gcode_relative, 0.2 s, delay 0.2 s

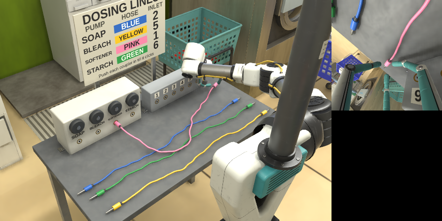R 716 -538 43, 14 -60 -79, 94 34 -9, 36, tips 0 -25 200, 22 12 200, -21 12 199. Base. Camera -304 490 1024, 63 -46 -63, -59 -81 0

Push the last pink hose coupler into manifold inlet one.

G91 G1 X0.9 Y-0.8 Z-9.1 A-0.1 B0.0 C0.2 S26.0
M100 (thumb) 0.0 4.4 0.0
M100 (index) -3.8 -1.6 0.0
M100 (middle) 3.2 -1.5 0.0
